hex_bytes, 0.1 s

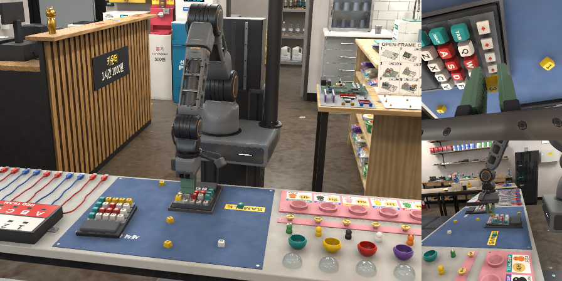R -63 583 1316, 0 100 0, -19 0 -98, 17. Base. Camera 651, 0 31 95, 100 0 0

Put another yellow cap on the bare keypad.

7F8802839800800800DBB800800800
